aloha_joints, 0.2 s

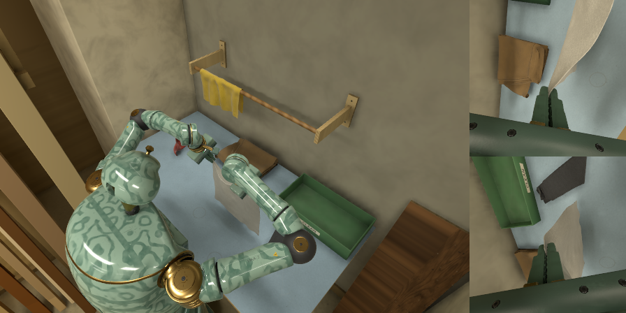R joints 106 35 -74 120 128 -128 39, 449 -120 331, 42 0 -91, -91 1 -42, 2. L joints 110 35 -79 120 126 -122 35, 450 119 330, 42 0 -91, -91 0 -42, 2. Torso joints 351. Base. Camera -45 -548 1158, 49 52 -70, 71 -70 -2
[1.914, 0.617, -1.380, 2.097, 2.195, -2.129, 0.616, 0.02, 1.845, 0.603, -1.298, 2.097, 2.234, -2.237, 0.689, 0.02, 0.351, 0.000, 0.000, 0.000]

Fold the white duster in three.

[1.914, 0.616, -1.380, 2.096, 2.196, -2.129, 0.616, 0.00, 1.845, 0.603, -1.298, 2.096, 2.236, -2.237, 0.688, 0.00, 0.351, 0.000, 0.000, 0.000]
